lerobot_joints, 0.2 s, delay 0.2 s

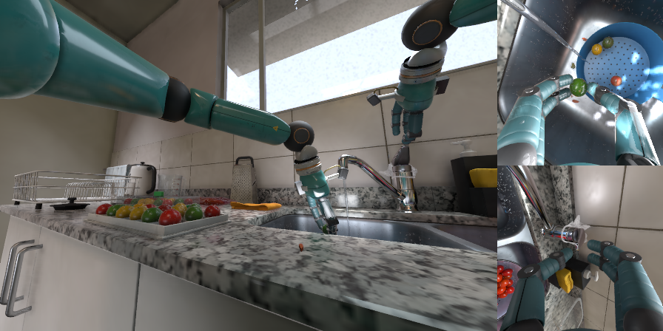R joints 137 59 -81 90 62 -73 67, 717 -111 373, 82 0 -57, 57 -1 82, 21, tips 0 -20 145, 12 19 147, -12 19 147. L joints 134 57 -102 94 -87 54 -91, 632 76 141, 37 -19 -91, -87 -41 -27, 21, tips 0 19 145, 12 -19 146, -12 -20 146. Torso joints 349. Base. Head 29 -9. Camera 165 41 227, 86 48 15, 49 -87 0
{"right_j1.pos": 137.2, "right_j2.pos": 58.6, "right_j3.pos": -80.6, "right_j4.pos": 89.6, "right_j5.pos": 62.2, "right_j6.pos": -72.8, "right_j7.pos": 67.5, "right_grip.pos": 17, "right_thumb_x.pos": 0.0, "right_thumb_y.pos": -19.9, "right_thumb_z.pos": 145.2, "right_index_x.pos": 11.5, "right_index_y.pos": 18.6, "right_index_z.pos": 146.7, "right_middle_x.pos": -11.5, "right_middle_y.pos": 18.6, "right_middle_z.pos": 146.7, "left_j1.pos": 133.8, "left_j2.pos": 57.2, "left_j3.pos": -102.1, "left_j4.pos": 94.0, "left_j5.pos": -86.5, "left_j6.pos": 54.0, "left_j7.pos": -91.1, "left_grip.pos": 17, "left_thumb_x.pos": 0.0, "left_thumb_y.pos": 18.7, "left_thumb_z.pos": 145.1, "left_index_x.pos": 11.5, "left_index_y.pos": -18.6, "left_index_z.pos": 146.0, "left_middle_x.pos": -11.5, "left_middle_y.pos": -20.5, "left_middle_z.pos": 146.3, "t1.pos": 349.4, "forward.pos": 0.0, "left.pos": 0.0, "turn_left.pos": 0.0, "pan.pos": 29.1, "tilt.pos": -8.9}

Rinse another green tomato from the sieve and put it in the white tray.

{"right_j1.pos": 137.1, "right_j2.pos": 58.6, "right_j3.pos": -80.6, "right_j4.pos": 89.6, "right_j5.pos": 62.2, "right_j6.pos": -72.8, "right_j7.pos": 67.5, "right_grip.pos": 17, "right_thumb_x.pos": 0.0, "right_thumb_y.pos": -19.6, "right_thumb_z.pos": 145.2, "right_index_x.pos": 11.5, "right_index_y.pos": 18.3, "right_index_z.pos": 146.3, "right_middle_x.pos": -11.5, "right_middle_y.pos": 18.3, "right_middle_z.pos": 146.3, "left_j1.pos": 140.1, "left_j2.pos": 68.9, "left_j3.pos": -99.0, "left_j4.pos": 100.5, "left_j5.pos": -77.4, "left_j6.pos": 66.6, "left_j7.pos": -96.8, "left_grip.pos": 5, "left_thumb_x.pos": 0.0, "left_thumb_y.pos": 13.2, "left_thumb_z.pos": 143.1, "left_index_x.pos": 11.5, "left_index_y.pos": -15.6, "left_index_z.pos": 145.0, "left_middle_x.pos": -11.5, "left_middle_y.pos": -15.0, "left_middle_z.pos": 145.3, "t1.pos": 349.4, "forward.pos": 0.0, "left.pos": 0.0, "turn_left.pos": 0.0, "pan.pos": 29.1, "tilt.pos": -8.9}
